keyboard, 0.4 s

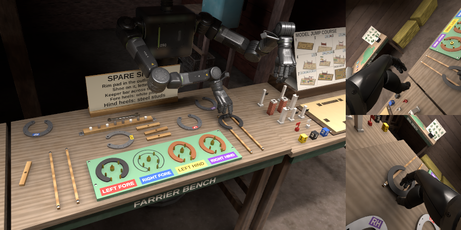R 337 883 1260, 0 100 0, 65 0 -76, 34, tips 15 22 124, 24 72 126, 7 71 125, -10 40 66, -21 39 59. L 541 618 1201, 0 100 0, -6 0 100, 34, tips 15 -22 125, 23 -71 125, 7 -72 126, -10 -40 66, -21 -39 60. Base. Camera 920, 4 59 81, 100 -7 0

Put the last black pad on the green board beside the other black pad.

R> f13 w1 L> x1
